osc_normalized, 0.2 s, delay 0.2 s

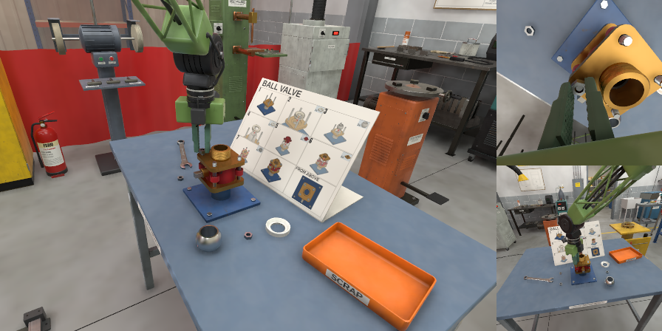R 943 216 133, 0 0 -100, 44 -90 0, 16. Base. Camera 394 -186 466, 79 39 -48, 46 -89 5

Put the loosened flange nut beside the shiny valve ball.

[0.000, 0.000, -0.004, 0.000, 0.001, 0.486, 0.76, 0.000, 0.000, 0.000]
